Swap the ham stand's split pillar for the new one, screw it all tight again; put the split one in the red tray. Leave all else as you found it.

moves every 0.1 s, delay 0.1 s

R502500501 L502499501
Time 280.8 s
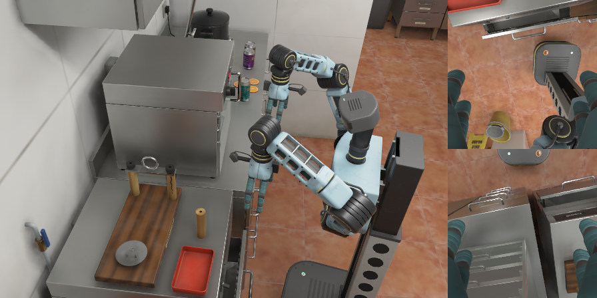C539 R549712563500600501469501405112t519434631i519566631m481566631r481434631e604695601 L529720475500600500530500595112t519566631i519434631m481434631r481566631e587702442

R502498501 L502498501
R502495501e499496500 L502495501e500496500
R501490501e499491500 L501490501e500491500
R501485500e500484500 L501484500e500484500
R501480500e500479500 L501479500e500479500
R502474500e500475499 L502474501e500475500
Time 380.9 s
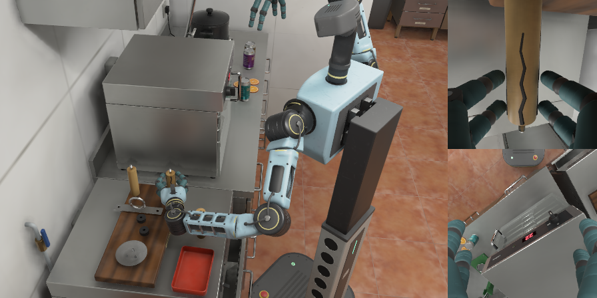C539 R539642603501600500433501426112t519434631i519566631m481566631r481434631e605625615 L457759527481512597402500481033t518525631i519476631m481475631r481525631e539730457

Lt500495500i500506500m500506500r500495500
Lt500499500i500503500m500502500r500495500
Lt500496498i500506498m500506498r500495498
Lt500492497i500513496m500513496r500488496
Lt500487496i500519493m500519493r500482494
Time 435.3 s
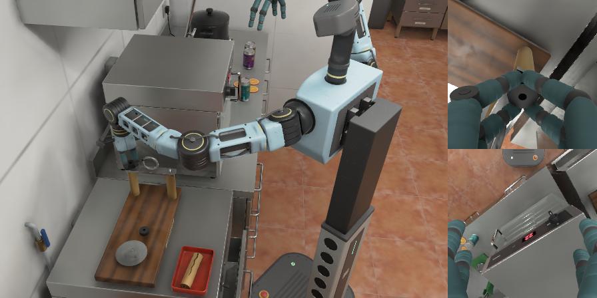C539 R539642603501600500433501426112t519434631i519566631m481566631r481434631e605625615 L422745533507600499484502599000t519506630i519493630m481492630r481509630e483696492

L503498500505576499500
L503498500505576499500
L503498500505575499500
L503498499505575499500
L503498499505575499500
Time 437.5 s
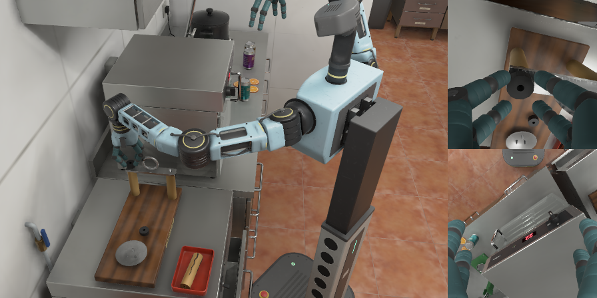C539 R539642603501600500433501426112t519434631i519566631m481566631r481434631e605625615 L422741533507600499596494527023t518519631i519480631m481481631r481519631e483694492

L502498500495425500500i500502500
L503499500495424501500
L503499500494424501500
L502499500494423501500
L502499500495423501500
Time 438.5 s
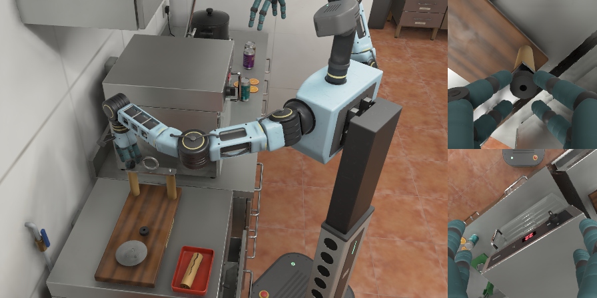C539 R539642603501600500433501426112t519434631i519566631m481566631r481434631e605625615 L422741533506600499427505569020t518518631i519482631m481482631r481518631e483695491

L502499500495423500500
L502499500495423500500
L502499500494423500500
L502499500494424501500
L502499500495424501500
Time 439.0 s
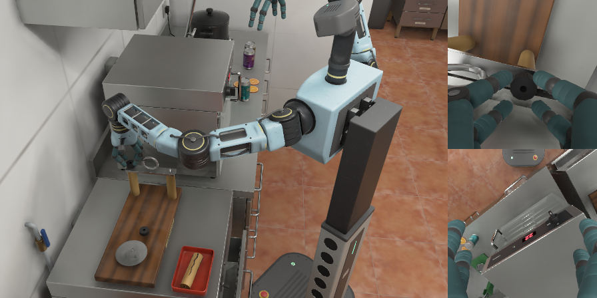C539 R539642603501600500433501426112t519434631i519566631m481566631r481434631e605625615 L422741533507600499405506469020t518518631i519482631m481482631r481518631e483695492

L502499500495424501500
L502499500495423501500
L502499500495423500500
L502500500495424500500
L502503500495430500500
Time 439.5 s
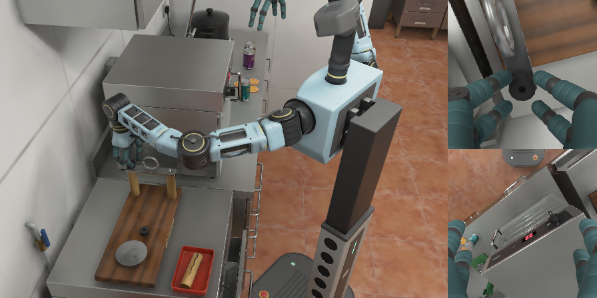C539 R539642603501600500433501426112t519434631i519566631m481566631r481434631e605625615 L422741533507600499481501402020t518518631i519482631m481482631r481518631e483696492

L502506500496439501500
L502508500497455501500
L502509500498470501500
L502507500499483500500
hold
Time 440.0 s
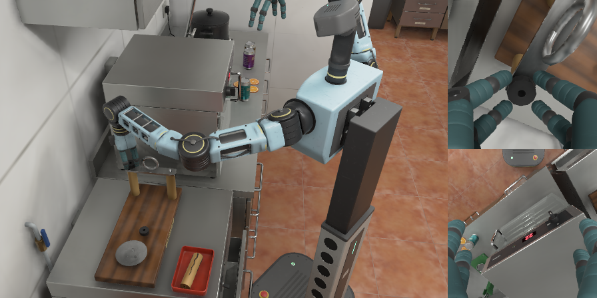C539 R539642603501600500433501426112t519434631i519566631m481566631r481434631e605625615 L422745533507600499541496409020t518518631i519482631m481482631r481518631e483698492

hold
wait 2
L502498500500501500500t500495500i500505500m500505500r500494500
L502498500500502500500
L502498500500504500500t500495500i500505500m500505500
L502499500500508500500t500495500i500505500m500505500r500494500
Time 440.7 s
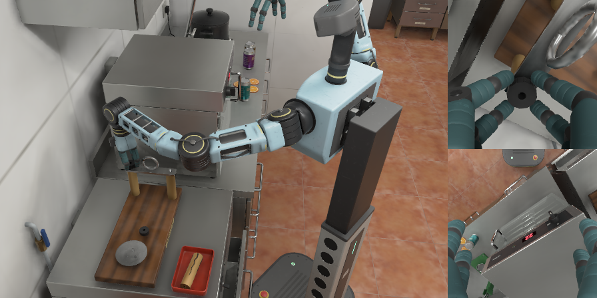C539 R539642603501600500433501426112t519434631i519566631m481566631r481434631e605625615 L422745533507600499542496410013t518514631i519486631m481485631r481514631e483698493

L502499500501518500500t500495500i500505500m500500499r500494500
L502499500502530500500t500500499i500505500r500499500
L502499500504547500500t500498499i500502499m500503499r500497499
L502499500505561500500t500496498i500506497m500510497r500492496
L501499500505570500500t500492497i500510495m500514495r500487494
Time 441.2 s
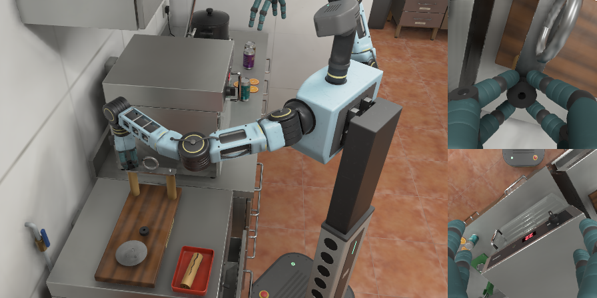C539 R539642603501600500433501426112t519434631i519566631m481566631r481434631e605625615 L422745533507600499506499400006t519512631i519489631m481486631r481512632e483697492

L502499500505574500500t500491497i500513494m500514495r500485493
L502499500505576500500
L502499500505577499500
L502499500505577499500
L502498500505576499500
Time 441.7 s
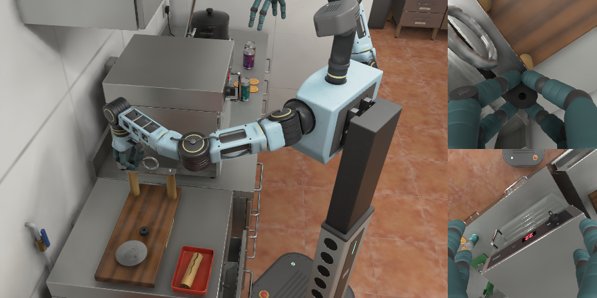C539 R539642603501600500433501426112t519434631i519566631m481566631r481434631e605625615 L422745533507600499418505443000t519506629i519491630m481488631r481510631e483697492

L502498500505576500500
L502498500505576500500
L502498500505577500500
L502498500505577499500
L502498500506576499500
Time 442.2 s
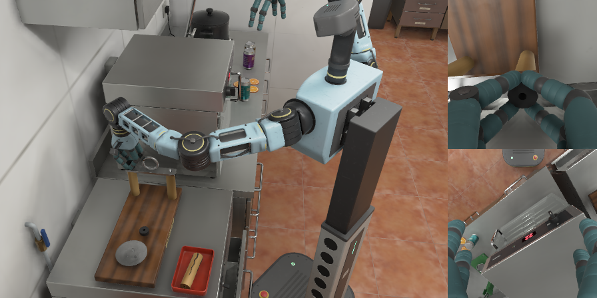C539 R539642603501600500433501426112t519434631i519566631m481566631r481434631e605625615 L422745533507600499411507544000t519506629i519492630m481489631r481510631e483696492

L502498500506576499500
L502498500506576499500
L502498500506577500500
L502498500505577499500
L503498500505576499500
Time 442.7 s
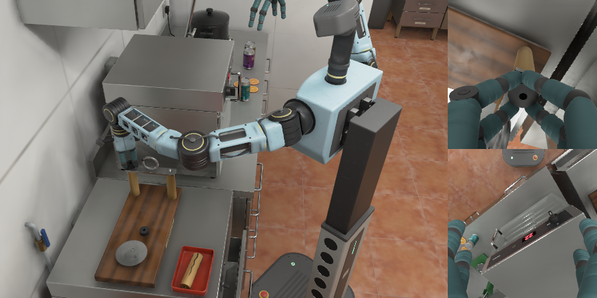C539 R539642603501600500433501426112t519434631i519566631m481566631r481434631e605625615 L422745533507600499495501600000t519506629i519492629m481489631r481510631e483696492

L503498500505576499500
L503498500505576499500
L503498500505577499500
L503498500505577499500
L503498500505577499500
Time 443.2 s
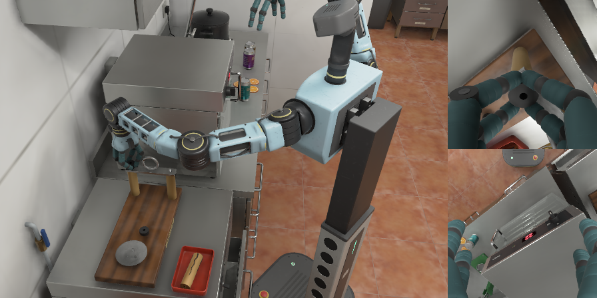C539 R539642603501600500433501426112t519434631i519566631m481566631r481434631e605625615 L422745533506600499585495553000t520506629i519492629m481489631r481510631e483695491

L503498500505572499500
L503498499504553499500
L503498499502530499500
hold
hold
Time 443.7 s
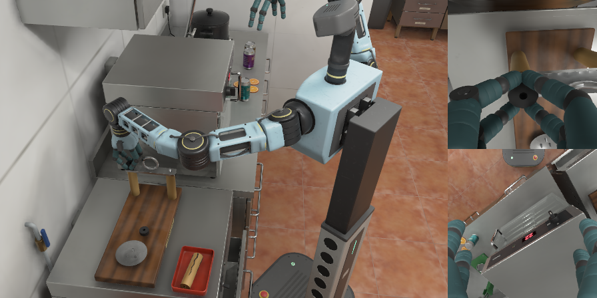C539 R539642603501600500433501426112t519434631i519566631m481566631r481434631e605625615 L422745533506600499597494479000t520506629i519492630m481490630r481510631e483695491

hold
hold
L503497499t499499499i500507497m500509496r500490495
L503496499t499507501i500497500m500499499r500501499
L503493499500497500500t499517501i500485501m500488500r500513500
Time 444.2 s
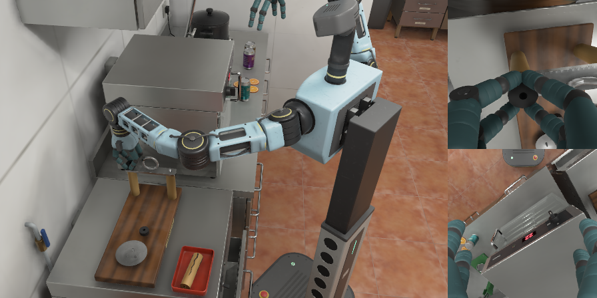C539 R539642603501600500433501426112t519434631i519566631m481566631r481434631e605625615 L422745533507600499597493477000t519507629i519492630m481489630r481510631e483695492

L503489499500492500500t499520501i500481501m500484500r500517500
L503488499499480501500t499518501i500481501m500484501r500518500
L501490500498466501500t500509501i500490501m500491501r500510500
L494493501497449501500t500502500i500496500r500504500
L489496502496435501500t500499500
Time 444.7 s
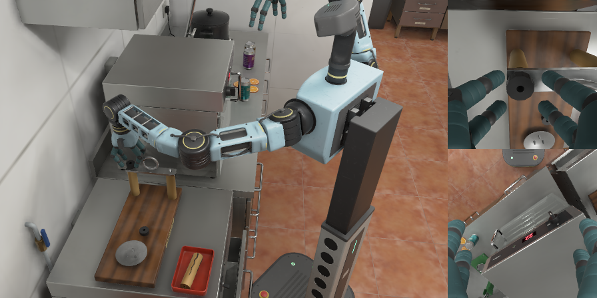C539 R539642602501600500433501426112t519434631i519566631m481566631r481434631e605625615 L422742533506600499599494509040t519528631i519473631m481473631r481528631e483694492

L490498502495426501500r500499500
L495499500495422502500
L499499499495421502500
L502499497496420502500
L502498497496420502500e500497498
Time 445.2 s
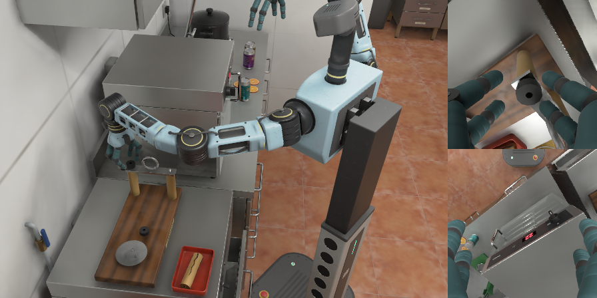C539 R539642603501600500433501426112t519434631i519566631m481566631r481434631e605625615 L419742533506600499551498586038t518527631i519473631m481473631r481527631e482694495

L502498498496420502500
L501499499496420502500
L502499499497420502500
L502499498497420502500
L502499497498421501500
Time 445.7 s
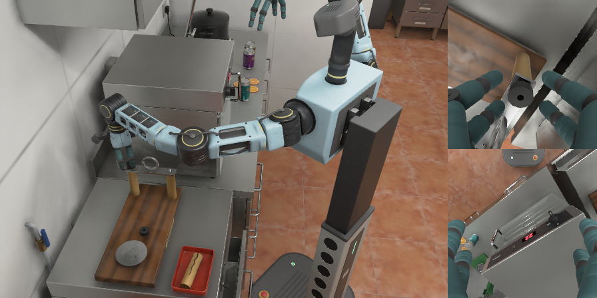C539 R539642603501600500433501426112t519434631i519566631m481566631r481434631e605625615 L419741532504600499446503584038t518527631i519473631m481473631r481527631e483694493

L502499498498421501500
L502499498498420501500
L502499498498420501500
L502499498498420501500
L502499498498420501500
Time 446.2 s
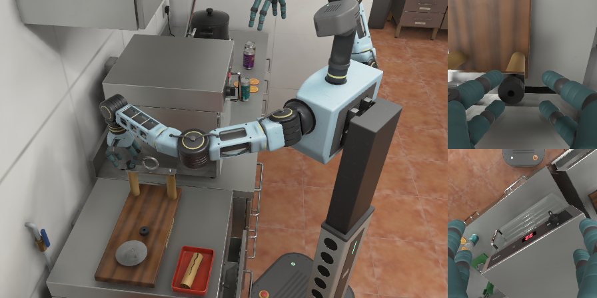C539 R539642603501600500433501426112t519434631i519566631m481566631r481434631e605625615 L419741531502600500401502489038t518527631i519473631m481473631r481527631e483695492

L502499498498420501500
L502499498499420501500
L502499498499420501500
L502499498499420501500
L502499498499421501500
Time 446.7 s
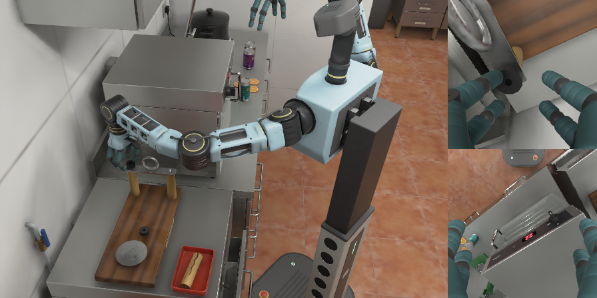C539 R539642603501600500433501426112t519434631i519566631m481566631r481434631e605625615 L419741531501600500466500406038t518527631i519473631m481473631r481527631e483696491

L502503498500428501500
L502506499500437501500
L502509500500453501500
L502510500500468500500
L502507500500482500500
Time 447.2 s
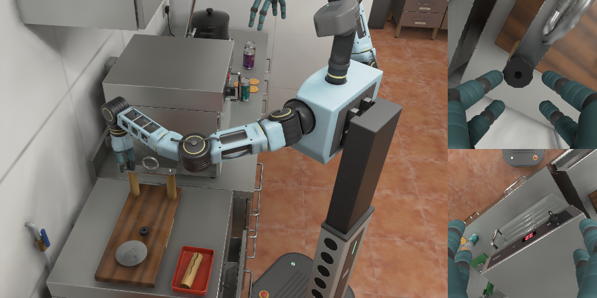C539 R539642603501600500433501426112t519434631i519566631m481566631r481434631e605625615 L419744530500600500551500414038t518527631i519473631m481473631r481527631e484697490

hold
hold
hold
hold
L502499500500501501500t500494500i500505500m500507500r500494500
L501499500500502501500t500488500i500512500m500513500r500488500
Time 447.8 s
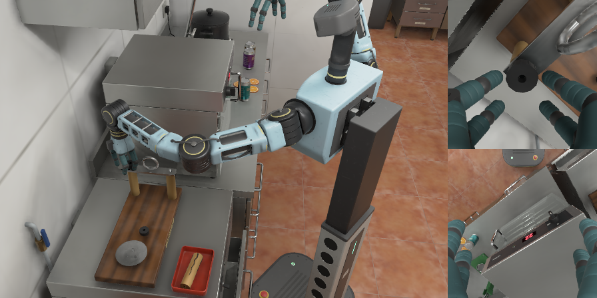C539 R539642603501600500433501426112t519434631i519566631m481566631r481434631e605625615 L419745530500600500561500421038t518527631i519473631m481473631r481527631e484698490

L501499501500507501500t500488500r500488500
L501499502500513500500t500501500i500507500m500506499r500495500
L500499504500523500500t500499499i500502499r500498500
L499500505500531500500t500491496i500513495m500511495r500491496
L500499505500534500500t500482494i500522491m500520491r500481491
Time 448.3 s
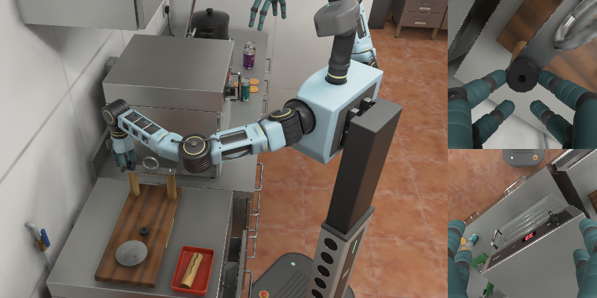C539 R539642603501600500433501426112t519434631i519566631m481566631r481434631e605625615 L418745531500600500547500411028t518522631i519478632m481484631r481517631e484698491

L501499505500534500500t500482494i500523491m500520491r500480491
L501498505500533501500t500482493i500525489m500516492r500484492
L501498506500532501500t500481492i500528487m500514492r500485492
L502498506500531500500t500486495i500521492m500507497r500493497
L503498506500531500500t500491497i500514495m500501500r500499500
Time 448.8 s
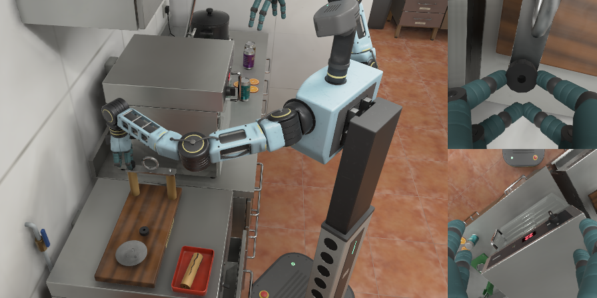C539 R539642603501600500433501426112t519434631i519566631m481566631r481434631e605625615 L417745533499600500502500400023t519519631i519479631m481495626r481506627e483697493

L503498505500531500500t500489497i500517494m500504499r500496499
L504498505500531500500t500487496i500520493m500507497r500493497
L504498505500531500500t500484495i500523491m500510495r500490495
L505499505500531500500t500487496i500519493m500506497r500493497
L505499505500531500500t500490497i500514495m500501499r500498499
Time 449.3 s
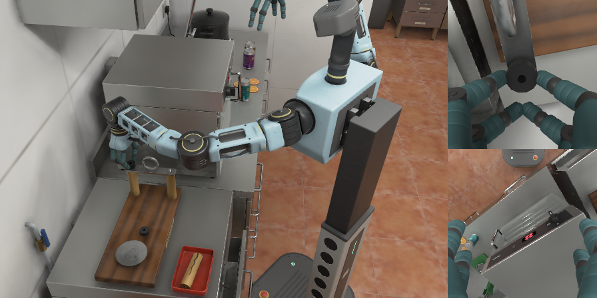C539 R539642603501600500433501426112t519434631i519566631m481566631r481434631e605625615 L418745535500600500459500409024t519519631i519479631m481495627r481507628e483697494

L505498504500531500500
L506498504500531500500i500516494m500503498r500497498
L506499504500531500500t500488496i500519493m500507497r500494497
L507499503500531501500
L507498503500531501500
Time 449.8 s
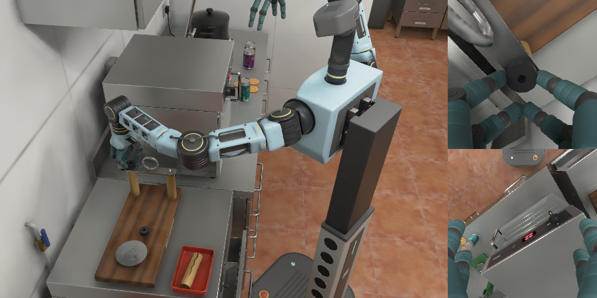C539 R539642603501600500433501426112t519434631i519566631m481566631r481434631e605625615 L419745537500600500425500434024t519519631i519479631m481494627r481507627e483697493

L507498502500531500500
L507499502500531500500t499485495i500522492m500508496r500491496
L507499502499531500500t499484494i501524490m500511494r500489494
L508499502499532500500t499482493i501527488m500513493r500486493
L508498501500532500500t499480492i501529486m500516491r500484491
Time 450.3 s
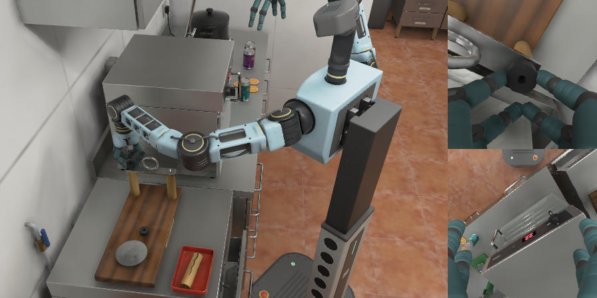C539 R539642603501600500433501426112t519434631i519566631m481566631r481434631e605625615 L421745538499600500404499472024t519519631i519479631m481495627r481506627e483697492

L507498500500530500500i501529486
L506498500500522500500i501529486
Li501529486
L502499500500499500500
hold
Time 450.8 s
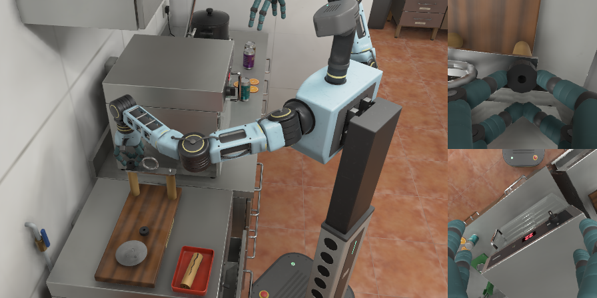C539 R539642603501600500433501426112t519434631i519566631m481566631r481434631e605625615 L422745538500600500400500503023t519519631i519480631m481495627r481506627e483697491

hold
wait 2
Lt500483493i501525489m500513492r500487492
L503498500t500493497i500511496m500506497r500494497
Lt500501500i500499500m500499500r500501500
Lt500503500i500497500m500497500r500503500
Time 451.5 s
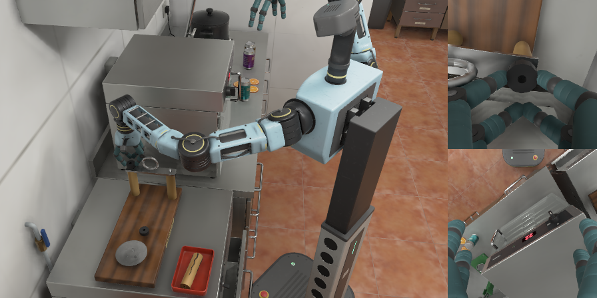C539 R539642603501600500433501426112t519434631i519566631m481566631r481434631e605625615 L422745538500600500400500498025t519520631i519479631m481495627r481507627e484697491

Lt500504500i500495500m500495500r500504500
L502497499t500509500i500489500m500484502r500515502
L502490499t499509500i500488500m500482503r500516503
L502481499t499504500i500487500m500484503r500515503
L503471498i500488500m500490502r500510502
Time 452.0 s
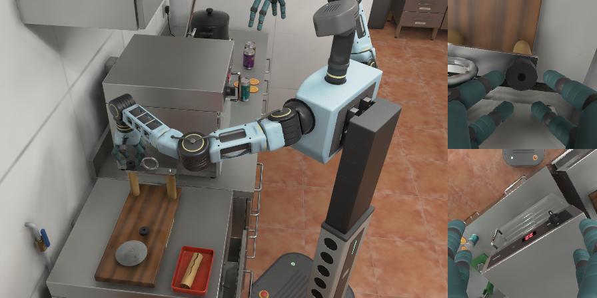C539 R539642603501600500433501426112t519434631i519566631m481566631r481434631e605625615 L422743538500600500400500499043t519530631i519470631m481478630r481522630e483696491

L502465494500498500500t500498500
L500468479500493500500i500502500m500497501
L498476462500488500500i500507500
L502489447500483500500r500501500
L508499438500480500500m500499500
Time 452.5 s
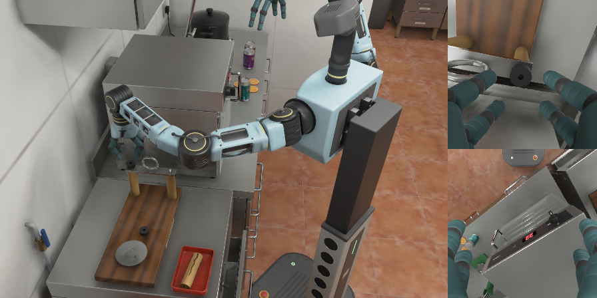C539 R539642603501600500433501426112t519434631i519566631m481566631r481434631e605625615 L422732528500600500401500488043t518528631i519469631m481473631r481527631e485693486

L517507435500479500500i500503500
L524511435500479500500
L529513437499479500500
L530515439500479500500
L530520442500478499500
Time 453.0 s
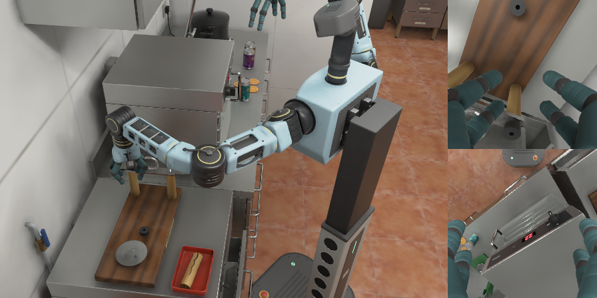C539 R539642602501600500433501426112t519434631i519566631m481566631r481434631e605625615 L430737502499600500408499460040t518528631i519472631m481472631r481528631e497687465

L527528445500478499500
L522540456500478499500
L516551468500480500500
L510558482500482500500
L505559492500485500500
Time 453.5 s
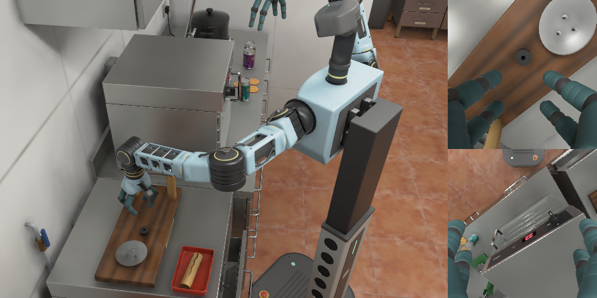C539 R539642602501600500433501426112t519434631i519566631m481566631r481434631e605625615 L438754486499600500424500435040t518528631i519472631m481472631r481528631e506681456

L503550498500488500500
L502538500500491500500
L502522500
hold
hold
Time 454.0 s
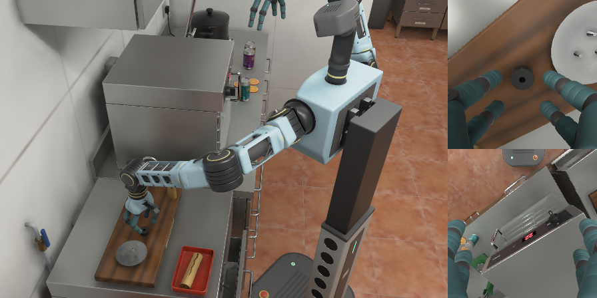C539 R539642603501600500433501426112t519434631i519566631m481566631r481434631e605625615 L438769485500600500432500426040t518528631i519472631m481472631r481528631e504684458

hold
L502499500
hold
L502503500t500490500i500510500m500510500r500495500
L502512500
L502519500t500495500i500505500m500505500
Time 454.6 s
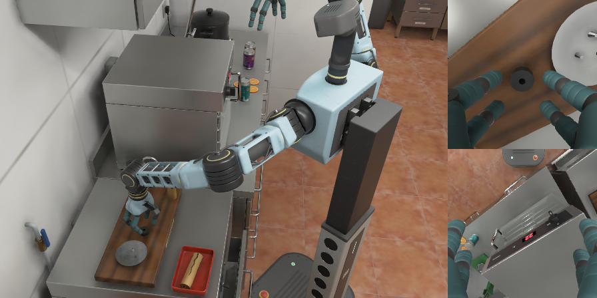C539 R539642603501600500433501426112t519434631i519566631m481566631r481434631e605625615 L438769485500600500432500426032t518524631i519475631m481476631r481526631e503684458

L501523501t500497500i500504500m500504500r500496500
L501520501r500496500
Lt500498500r500496500
L502506500t500497499i500504499m500504499r500496499
Lt500491497i500512496m500512496r500489496
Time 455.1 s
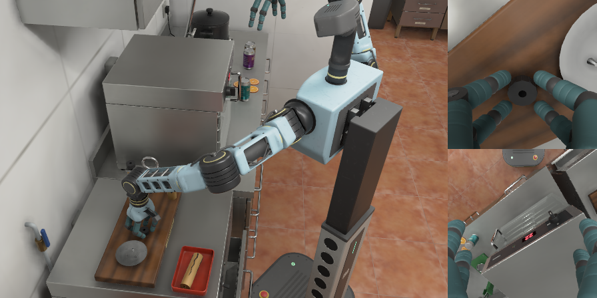C539 R539642603501600500433501426112t519434631i519566631m481566631r481434631e605625615 L438777485500600500432500426020t518518631i519482631m481482631r481520631e501687460

Lt501500500i500501500m500500501r500499500
Lt500502501i500498501m500498501
Lt500505502m500494502
Lt500497501i500502501m500503501r500498501
Lt500495500
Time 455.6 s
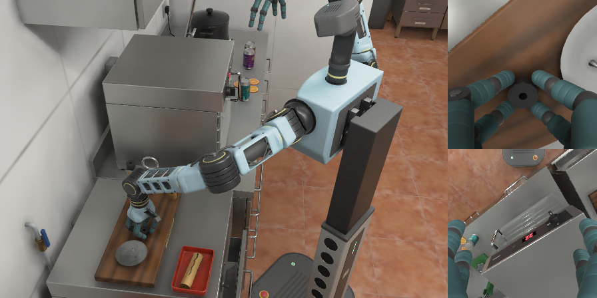C539 R539642603501600500433501426112t519434631i519566631m481566631r481434631e605625615 L438777485500600500432500426018t519518631i519483631m481483631r481518630e501687460

L501498500500499500500t500494500
Lt500494499i500505500m500506499r500496500
Lt500495500i500505500m500506499r500496500
L502499500t500494500i500505500m500506499r500496500
Li500505500m500506500r500496500
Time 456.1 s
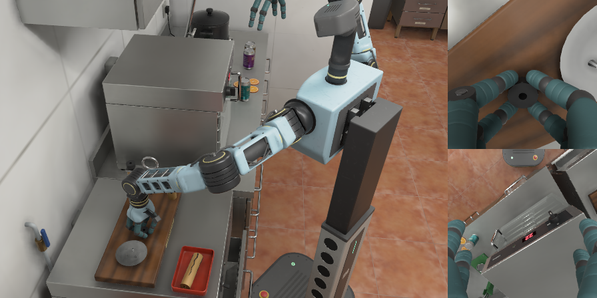C539 R539642603501600500433501426112t519434631i519566631m481566631r481434631e605625615 L438777485500600500433500426005t519511632i519489631m481489632r481513631e501687460

Lt500494499i500506500m500506499r500495500
Lm500507499r500495500
Lr500494500
Lt499496499r500493499
L501495500t499496498i500506497m500507497r500494497
L501486500500499500500t499492497i500512495m500512495r500489495
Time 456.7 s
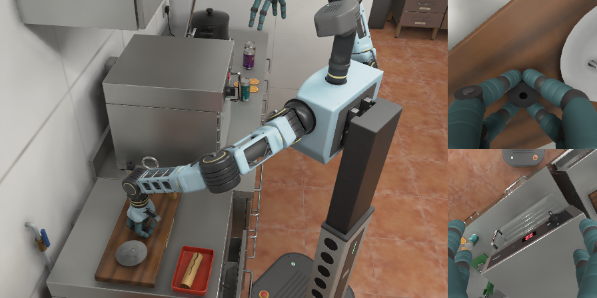C539 R539642603501600500433501426112t519434631i519566631m481566631r481434631e605625615 L438777485500600500433500426000t519508632i519492633m481490633r481511633e502687460

L501472500500496500500t499489495i500517492m500517492r500485493
L502456501500490500500t499489495i500517492m500517492r500484493
L502443501500486500500e511489490
L502434501500482500500
L503430502500480500500
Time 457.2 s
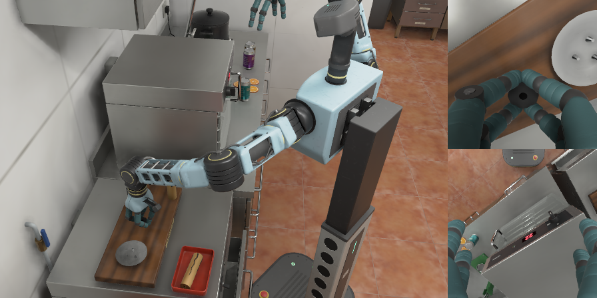C539 R539642603501600500433501426112t519434631i519566631m481566631r481434631e605625615 L438757486499600500446500416000t520505631i519493632m481493632r481509632e506682456

L505430504500479500500
L510435514500478500500
L518445527500478500500
L526458541500478499500
L533471551500479499500
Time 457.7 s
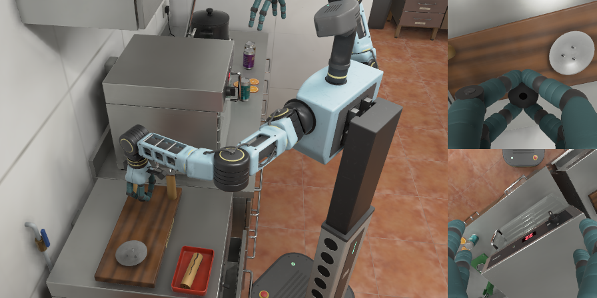C539 R539642603501600500433501426112t519434631i519566631m481566631r481434631e605625615 L442736492499600500470499405000t520505631i519493632m481493632r481509632e509679454

L536481558500480499500
L536488561500481500500
L532492563500481500500
L525496565501480500500
L518505559501481499500
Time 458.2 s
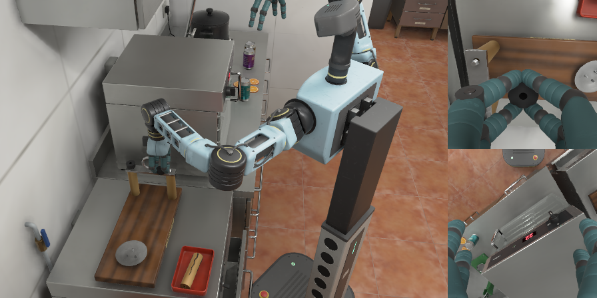C539 R539642603501600500433501426112t519434631i519566631m481566631r481434631e605625615 L455731519499600499500499400000t520505631i519493632m481493632r481509632e504682458

L511517547501485499500
L507526530501491499500
L504528515501495500500
L504523506
L503513501
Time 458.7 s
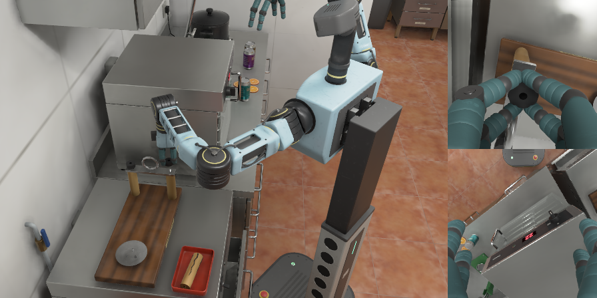C539 R539642603501600500433501426112t519434631i519566631m481566631r481434631e605625615 L457740529500600499511499401000t520505631i519493632m481493632r481509632e497687464

hold
hold
hold
hold
L501503500
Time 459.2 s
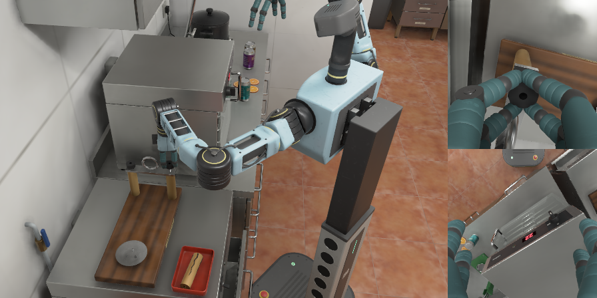C539 R539642603501600500433501426112t519434631i519566631m481566631r481434631e605625615 L457741529500600500512500401000t520505631i519493632m481493632r481509632e497688464

L501506500
L501510500500501500500
L502510501
hold
L501504500
